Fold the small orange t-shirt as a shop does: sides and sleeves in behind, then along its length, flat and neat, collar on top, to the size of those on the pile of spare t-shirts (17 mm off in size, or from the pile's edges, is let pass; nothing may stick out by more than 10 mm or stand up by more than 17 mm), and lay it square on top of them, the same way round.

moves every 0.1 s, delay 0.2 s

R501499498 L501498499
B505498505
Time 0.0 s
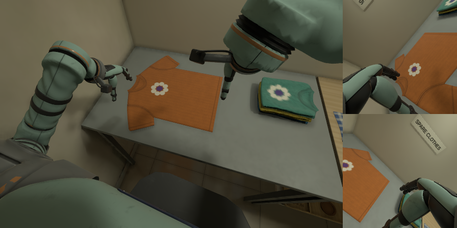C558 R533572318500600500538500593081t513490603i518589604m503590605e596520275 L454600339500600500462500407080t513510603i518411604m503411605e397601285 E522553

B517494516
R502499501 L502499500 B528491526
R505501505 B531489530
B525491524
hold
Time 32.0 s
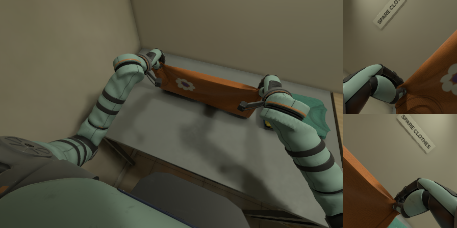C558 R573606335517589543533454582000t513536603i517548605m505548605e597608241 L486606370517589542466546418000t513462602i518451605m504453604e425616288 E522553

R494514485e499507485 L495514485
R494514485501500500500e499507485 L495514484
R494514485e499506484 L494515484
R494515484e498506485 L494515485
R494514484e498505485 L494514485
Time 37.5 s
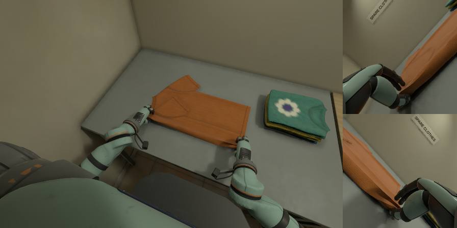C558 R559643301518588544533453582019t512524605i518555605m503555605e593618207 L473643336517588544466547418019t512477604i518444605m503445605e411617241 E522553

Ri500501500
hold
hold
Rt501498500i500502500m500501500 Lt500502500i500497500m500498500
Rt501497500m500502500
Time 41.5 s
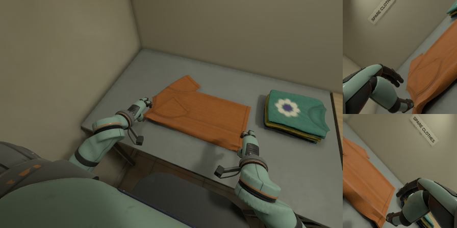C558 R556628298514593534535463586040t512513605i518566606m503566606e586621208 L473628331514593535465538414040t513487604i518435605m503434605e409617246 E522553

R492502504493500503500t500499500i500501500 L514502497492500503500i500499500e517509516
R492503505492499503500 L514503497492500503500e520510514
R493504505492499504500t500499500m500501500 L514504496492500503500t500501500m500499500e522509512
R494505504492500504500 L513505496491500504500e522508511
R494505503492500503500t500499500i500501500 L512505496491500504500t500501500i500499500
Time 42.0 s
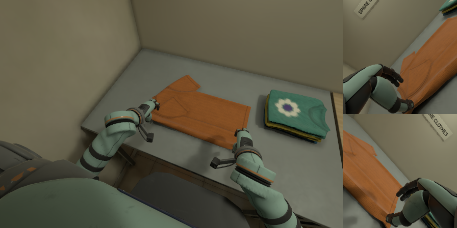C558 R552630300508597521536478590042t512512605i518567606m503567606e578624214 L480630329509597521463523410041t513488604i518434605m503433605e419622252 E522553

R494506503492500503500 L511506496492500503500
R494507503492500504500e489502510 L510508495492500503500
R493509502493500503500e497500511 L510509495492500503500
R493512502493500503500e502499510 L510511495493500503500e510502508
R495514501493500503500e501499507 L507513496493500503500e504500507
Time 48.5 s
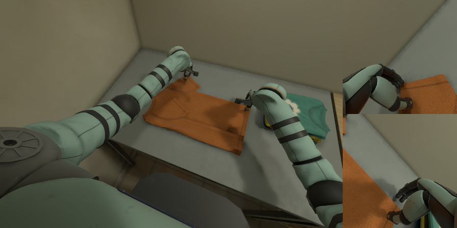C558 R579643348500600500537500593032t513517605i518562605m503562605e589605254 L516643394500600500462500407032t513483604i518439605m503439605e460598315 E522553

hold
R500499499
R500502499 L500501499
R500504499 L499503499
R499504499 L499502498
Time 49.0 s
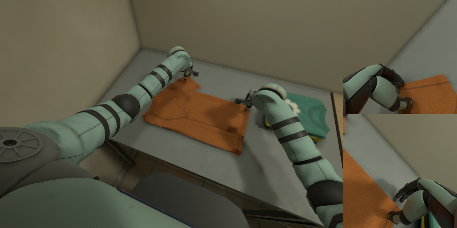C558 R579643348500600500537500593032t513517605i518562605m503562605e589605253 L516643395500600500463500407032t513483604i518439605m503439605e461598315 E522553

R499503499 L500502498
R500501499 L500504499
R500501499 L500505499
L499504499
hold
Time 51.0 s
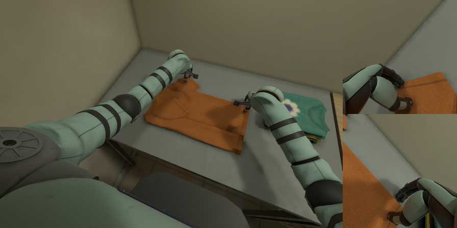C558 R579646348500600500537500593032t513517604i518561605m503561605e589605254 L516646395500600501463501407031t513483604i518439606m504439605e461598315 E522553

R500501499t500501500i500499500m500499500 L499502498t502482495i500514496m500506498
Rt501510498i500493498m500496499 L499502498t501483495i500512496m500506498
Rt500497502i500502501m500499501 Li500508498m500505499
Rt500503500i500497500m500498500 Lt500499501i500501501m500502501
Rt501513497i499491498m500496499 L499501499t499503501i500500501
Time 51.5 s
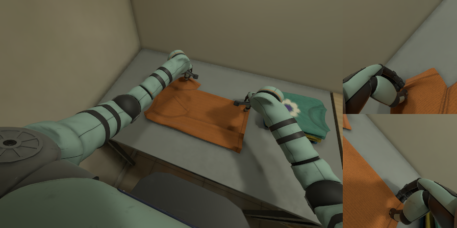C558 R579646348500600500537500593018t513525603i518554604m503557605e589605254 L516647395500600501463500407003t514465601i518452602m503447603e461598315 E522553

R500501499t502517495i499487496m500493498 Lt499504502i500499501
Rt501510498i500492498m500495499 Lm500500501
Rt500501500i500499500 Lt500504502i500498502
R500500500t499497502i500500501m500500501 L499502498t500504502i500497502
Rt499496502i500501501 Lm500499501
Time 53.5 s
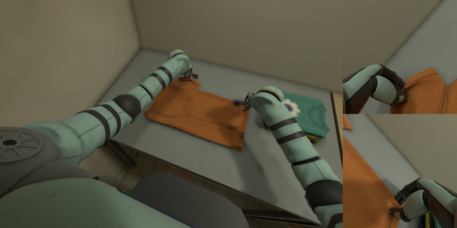C558 R579646348500600500537500593015t513525604i517553605m503553605e589605254 L516646395500600500463500407001t514465602i518452603m504451603e461598315 E522553

Rt501510497i500494498m500496499 L500501499t501487494i499510496m500503499
Rt502517493i500489496m500494498 Lt502485493i499511496m500503499
Rt504529483i499479490m501488495 Lt502487494i499510496
Rt504525485 L499502499t501488495i499509497
R499500500t503523487i498483492 Lt501490496i499508498m500502500
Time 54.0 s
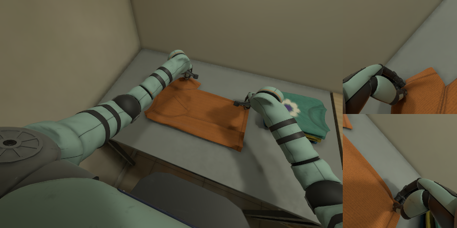C558 R579647348500600500537500593000t514537601i518548603m503547603e589605254 L516646395500600501463500407000t513464602i518452604m503454603e461598315 E522553

Rt503519490i499485494m500494498 Lt501492497i500507498m500501500
Rt502516492i498487495m500495498 L499502499t501493498i500506498
R500501499t501511496i496491497m500496499 Lt501496499i500504499m501500500
R500501499t500507498i496495498m500498499 L499501499t500498500i500502500m500499501
Rt501503500i498496499m500499500 Lt500500501i500501500
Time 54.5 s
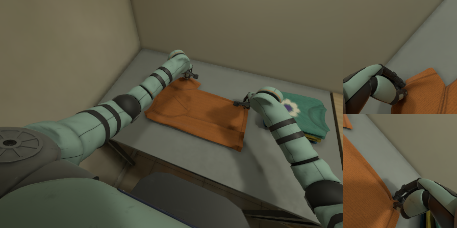C558 R579647348500600501537500593000t513538601i519546604m504546604e589605254 L516646395500600501463501407000t513465603i517453604m503454603e461598315 E522553

Lt500498500i500502500
Rt501505498i499494498m500497499 Lt501491497i500506498m500502499
Rt502510496i499491497m500496498 Lt502484493i499511496m501505498
Rt503520489i499484492m500492496 L499502499t504474485i499518491m501509496
R500501499t505528483i498478489m500489495 Lt505470481i499522489m501510495
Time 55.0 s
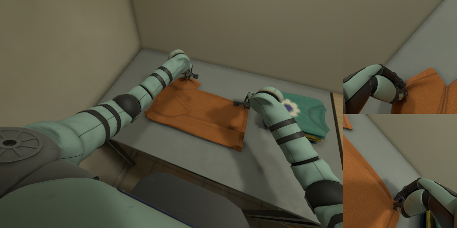C558 R579646348500600501537499593000t513537602i518547605m504547604e589605254 L516646395500600501463501407000t513465603i518453605m503454604e462597315 E522553

Rt506528482i499478488 Lt505469480i499522488
Rm501490495
Rt506528482i499478488m502489494 Li499522488m500510495
hold
Lt505469480i498523488
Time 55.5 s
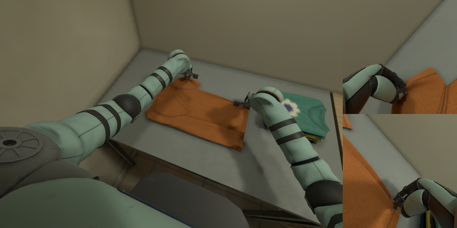C558 R579646348500600501537500593000t512538602i518546604m502545604e589605254 L516646395500600501463501407000t513464603i518453605m505455604e461598315 E522553

Rt505528482
hold
hold
R500500499 L500499498500500500500
R500498499501501499500 L499496498501500500500
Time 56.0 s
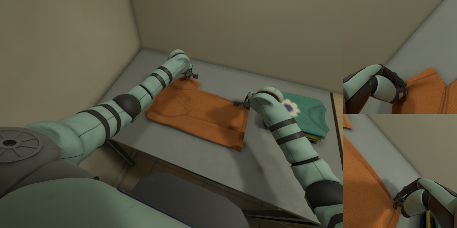C558 R579646348500600501537500593000t512538602i518546604m502545604e589605254 L516646395500600501463501407000t513464603i518454605m506455604e462597315 E522553

R499496499502501499500 L499490497502500500500
R499494498502500499500i498478488 L499485496502500499500
R499492497503500499500 L498481495502500499500
R499491497504500499500 L497479494503500499500
R499492496504500498500 L496479491504500498500
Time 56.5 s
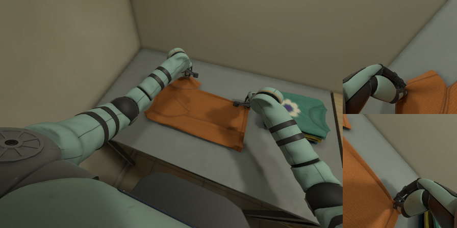C558 R579645347502600504538496592000t512538602i518546604m502544604e589606252 L515640393501600504463504407000t513464603i518454605m506455604e459600313 E522553

R498492496503500498500 L496480490504500498500
R497492496503500499500 L496481489503500499500
R498493495504500499500 L495481488503500499500
R498493495504500498500 L495483486504500499500
R498493494504500498500 L494484485504500498500
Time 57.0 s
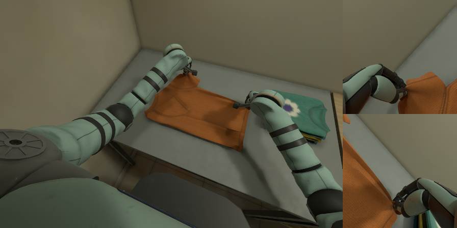C558 R578641346504599511538488592000t512538602i518546604m502544604e590608248 L513630389504599511463511408000t513464603i518454605m506455604e454605309 E522553

R498494494504500499500 L494485484503500498500
R497495494503500499500 L493486483503500499500
R498495494503500498500 L493488483503500499500
R498496494503500498500 L493491484503500499500
R498497494503500499500 L495493485503500499500
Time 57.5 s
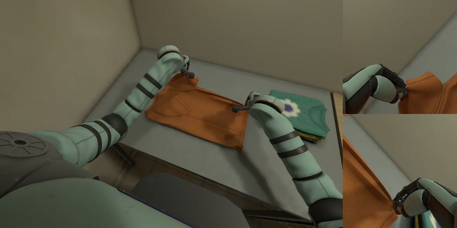C558 R577638343507598517537481591000t512538602i518546604m502544604e590610245 L510623380507598518463519409000t513464603i518454605m506455604e449610303 E522553

R498497495m502490495 L496494488502500499500
R498497496502500499500 L497496491
Ri498478488 L498497494501500500500
Rt505529482
hold
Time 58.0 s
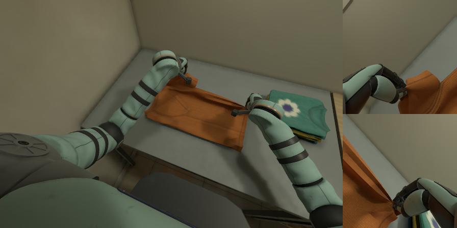C558 R576637342509597521537477590000t513538602i518546604m505545605e590611242 L508620375508597521464523410000t513464603i518454605m506455604e446613299 E522553

Rm499489494 L499498499
Rt505529481
Ri498477487m498488493
R500499499
hold
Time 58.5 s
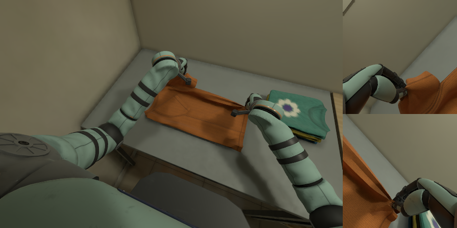C558 R576637342509597521537477590000t514537603i518546605m508545605e590611243 L508620375508597522464523410000t513464603i518454605m506455604e446614299 E522553

hold
L500499499
hold
hold
hold
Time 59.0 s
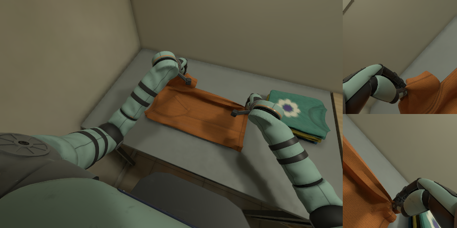C558 R576638342509597521537477590000t513538602i518546605m507545605e590611242 L508621375508597521464523410000t513464603i518454605m506455604e446613299 E522553

hold
hold
hold
R499497498501500500500 L499496497
R499496497 L497495494501500499500
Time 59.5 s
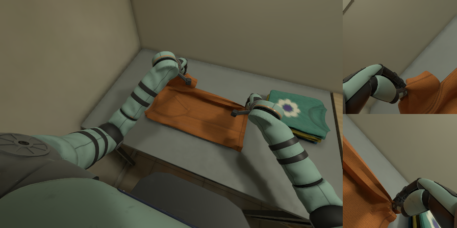C558 R576638342509597521537477590000t513538602i518546605m507545605e590611242 L508621375508597521464523410000t513464603i518454605m506455604e446613299 E522553

R499495496502500499500 L496494491502500499500
R498495495503500499500 L495493488503500499500
R497495493503500499500 L494494485503500498500e490505492
R498495493503500499500 L493494484503500498500
R497497493504499499500 L493497483503501499500
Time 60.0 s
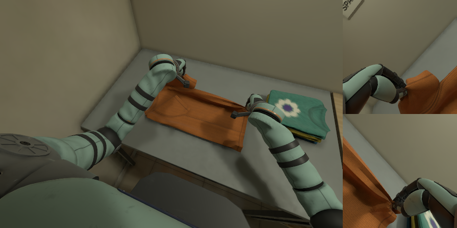C558 R576636340510596525537473589000t513538602i518546605m507545605e590613240 L506618370510596525464527411000t513464603i518454605m506455604e443616295 E522553

R497498493504500498500 L493501483503501499500
R498499493503500498500 L493503483503500499500
R497500493503500499500 L493505483503500499500
R497500493503500499500 L493507483503500498500
R497501493503500499500 L493508483503500498500
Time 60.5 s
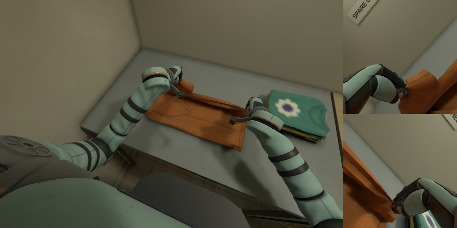C558 R574635337513594531535466587000t513538602i518546605m507545605e591614235 L502619361513594531464533413000t513464603i518454605m506455604e437619287 E522553

R497502493504500499500e503501492 L493509482504500499500
R498502493504500498500 L493511483504500499500
R498503494504500498500 L494513483504500498500
R498504494504500498500 L494514484504500498500
R499505494504500498500 L493515485504500499500
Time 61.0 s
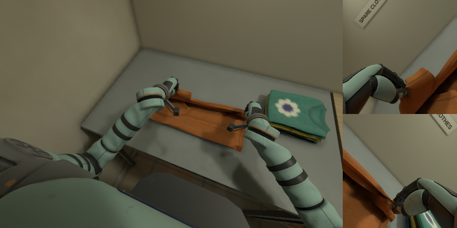C558 R573637334515591538534460585000t513538602i518546605m507545605e591616230 L499625352516591538466541415000t513464603i518454605m506455604e429622275 E522553

R498505495504500499500 L494516485503500499500
R498505496504500499500 L495517486503500498500
R498505496504500498500 L495517488504500498500e488499483
R499505496504500498500 L496516490504500498500
R499505497504500499500 L497514492504500498500
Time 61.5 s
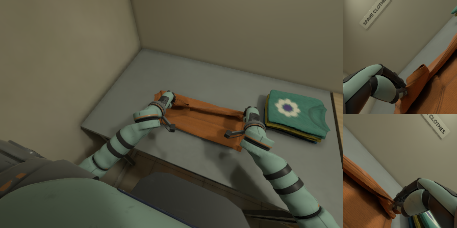C558 R572640332518588544533452582000t513538602i518546605m507545605e590617226 L496635345518588544467547418000t513464603i518454605m506455604e422623264 E522553

R499504497503500499500 L498512494503500499500
R499503498502500499500 L498510495502500499500
R499502499502500499500 L498507497502500499500
R500501499 L499504498
R500500499501500500500 L500501498
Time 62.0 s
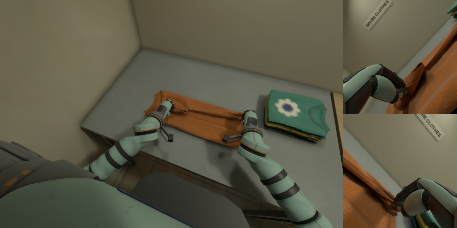C558 R572643331520585549532447579000t513538602i518546605m507545605e589618224 L495641343520585549468553421000t513464603i518454605m506455604e420623257 E522553

hold
hold
hold
L500499502
R500499500 L501499504
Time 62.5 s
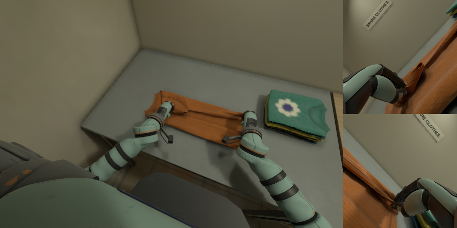C558 R572643331520585549532447579000t513538602i518546605m507545605e589618224 L495642342520585549468553421000t513464603i518454605m506455604e421623257 E522553

L502499504
R500499500 L502499503
L501498502501500500500
R500498500i498478488 L500498501t505469481
Rt503522488i499483492m497491495 Lt503476487i498517491m498507496
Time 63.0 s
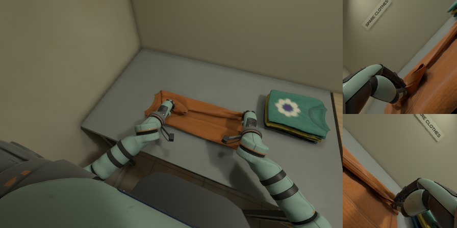C558 R572643331520585549532447579000t513538602i518546605m507545605e589618224 L496642345520585549468553421000t513464603i518454605m506455604e422623258 E522553

Rt501506498i499494498m497497498 Lt501493497i499506497m498501499
R500499499t500493502i500503501m497503500 Lt500506501i499498500m498495501
Rt501491502i501504500m498505500 Lt500508502i499496501m500494502
Rt501491501i501504500 Lt500509502m500494502
Rt500494501 Lt500506501m500498501
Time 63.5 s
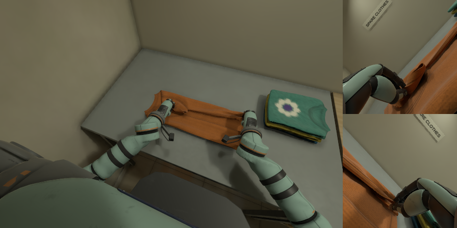C558 R572643331520585549532447579002t513533604i518548605m504548605e589618224 L496642345520585549468553422002t513467604i518452605m503452605e422623259 E522553

Rt500498500i500501500m500501500 L500499499t500502500
Rt500498500i500502500m500502500 Lt500501500i500498500m500499500
Rt500499500i500501500
hold
hold
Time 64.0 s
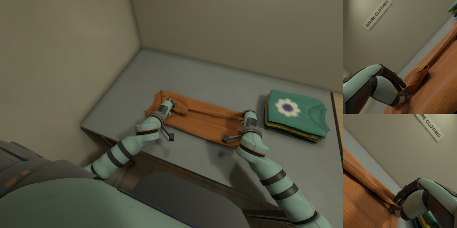C558 R572643331520585549532447579011t513527604i518551605m503551605e589618224 L496642345520585549468553422011t513473605i517449606m504449606e422623258 E522553

Rt500498500i500502500m500502500 Lt500502500i500498500m500498500
Lt500503500m500497500
Rt500498500
hold
Rt500497500i500503500m500502500 Lt500502500i500498500m500498500
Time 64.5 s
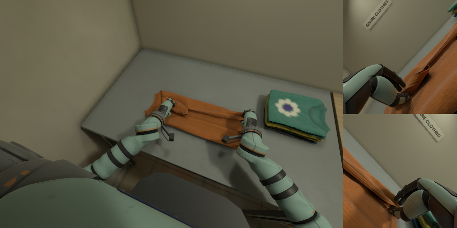C558 R572643331520585549532447579015t513526604i518553605m503554605e589618224 L496642345520585549468553422016t513475605i517447606m504446606e422623258 E522553

Rt500496500 Lt500502500
hold
Rt500497500
Rt500495500i500502500m500503500 Lt500502500i500498500m500498500
Rt500495500 Lt500502500i500497500
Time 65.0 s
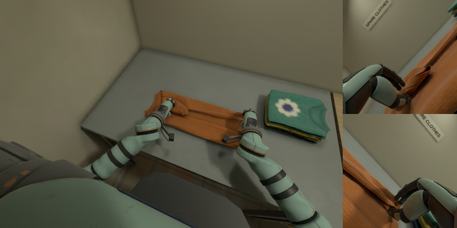C558 R572643331520585549532447579020t513523604i518556605m503555605e589618224 L496642345520585549468553422020t513477605i517445606m503444606e422623258 E522553

Rt500495500 Lt500502500m500498500
Rt500495501
Rt500494501i500501500m500501500 Lt500502500i500499500m500498500
R499499497 L499498498
R498498495t500493501i500502500m500501500 L498497495t500502500i500499500
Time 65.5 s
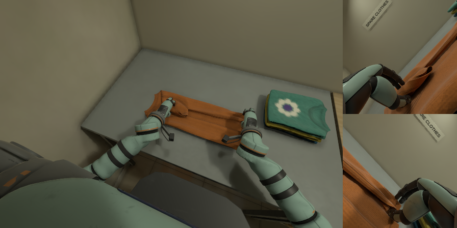C558 R572643331520585549532447579025t513521604i518558605m503558605e589618224 L496642345520585549468553422024t513479605i517442606m503442606e422623259 E522553

R497498492 L497497492
R497497490t500493501i500502500m500502500 L496496490t500502500i500498500m500499500
R496496489 L496495489
R495495489t500494500i500502500m500502500 L496494489t500502500m500498500
R496495490e501500494 L496495490i500499500
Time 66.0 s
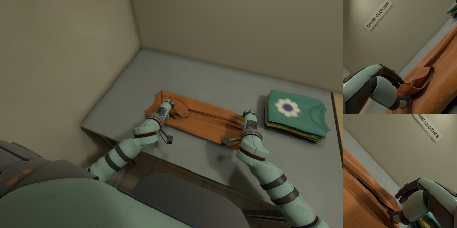C558 R571642327520585549532447579032t513516605i518560605m503560605e589619221 L494641341520585549468553422028t512481605i517440606m503440606e420622255 E522553

R497494492499500500500t500498500i500502500m500502500 L497493492t500502500i500498500m500498500
R498491494498500500500t500502500 L498491494498499501500m500498500
R498488496497500501500t500502500i500502500m500502500 L498488496496500502500e497499506
R498484497496500502500 L499484497496500502500t500502500i500498500m500498500e497499510
R499480498496500502500t500500499i500502500m500502500 L499481497496500502500
